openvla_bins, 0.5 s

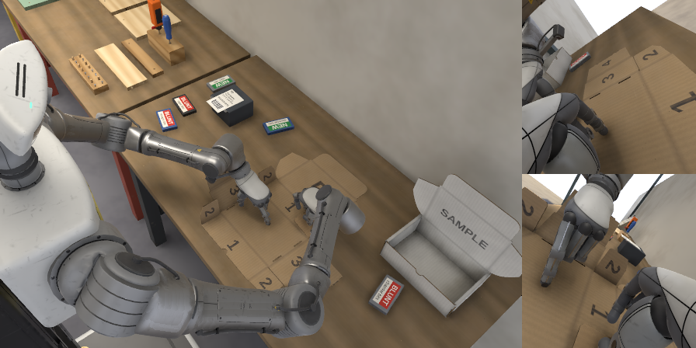R 127 120 1402, -16 44 88, -49 -81 32, 10, tips 17 32 122, 18 70 124, 7 47 80, -11 43 72. L -20 122 1402, -1 64 77, -81 -46 37, 65, tips 10 5 133, 16 -103 136, 7 -49 69, -11 -47 61. Base. Camera 1176, 3 -64 -77

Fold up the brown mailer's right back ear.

151 141 80 101 139 118 25 128 127 129 128 128 128 128 128 128 128 128 128 128 128 128 128 128 128 122 128 128 127 128 128 127 128 129 130 128 129 130 128 128 128
